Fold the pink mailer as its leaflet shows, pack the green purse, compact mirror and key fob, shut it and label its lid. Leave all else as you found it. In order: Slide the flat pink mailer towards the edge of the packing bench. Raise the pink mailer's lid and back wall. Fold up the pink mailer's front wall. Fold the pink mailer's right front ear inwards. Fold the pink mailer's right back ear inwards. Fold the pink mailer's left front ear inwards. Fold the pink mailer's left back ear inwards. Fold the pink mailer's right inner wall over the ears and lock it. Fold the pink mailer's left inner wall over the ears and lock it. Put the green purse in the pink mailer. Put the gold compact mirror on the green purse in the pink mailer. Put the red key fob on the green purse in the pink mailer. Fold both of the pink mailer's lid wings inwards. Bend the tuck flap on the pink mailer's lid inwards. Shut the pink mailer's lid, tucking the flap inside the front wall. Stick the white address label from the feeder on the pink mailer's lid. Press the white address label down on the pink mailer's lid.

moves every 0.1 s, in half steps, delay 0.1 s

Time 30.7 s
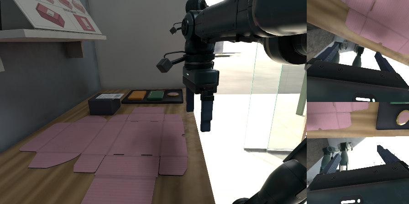C518 R537524439499600500491500600110e594492483 L521548357500600500491500600110e541491284

hold
B500499499
B500495498
B499490495
B499485492
B498480490
B498475488
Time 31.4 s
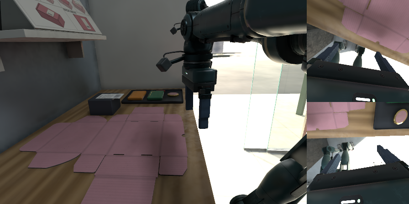C518 R538524444499600500492500600110e596492487 L521548362500600501492499600110e540491289

B498472486
B498469484
B497466483
B497464482
B497463481
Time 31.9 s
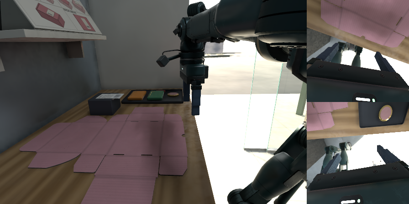C518 R543524463499600500498500600110e603492504 L521548383500600501497499600110e537491309

B497462480
B497462480
B497463481
B497464482
B497466483
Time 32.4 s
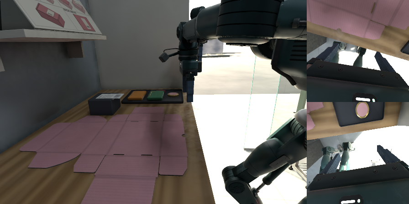C518 R552524489499600500505500600110e614492525 L524548410500600500505500600110e535491335

B497469484
B498473486
B498477488
B499481490
B499485492
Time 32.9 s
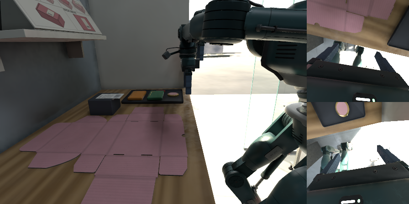C518 R560524510499600500511500599110e625492543 L528548433500600500510500599110e534491359

B499490495
B500495498
hold
hold
hold
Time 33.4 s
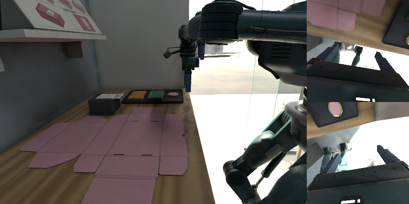C518 R562524515499600500512500599110e627492546 L529548438500600500512500599110e534491362

hold
hold
R466508475495506504460 L482502481501500503490
R432518447490510508460e451456494 L465504462500500507500
R416522431489512509460e433460491 L455506453502500508500
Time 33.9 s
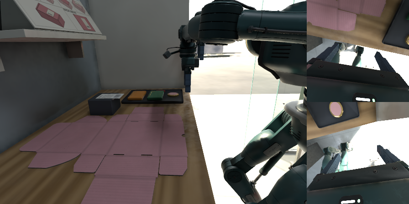C518 R557525511498600498515502599102e622487545 L527548435499600500512500599101e534491359

R416524431488512511460 L456506454502500508500
R416522434486512510460 L458504455502498508500
R416520434486512510460 L456504454501498510500
R415520433488512511460 L456504454501500510500
R415520433487512513460 L456504454500500507500
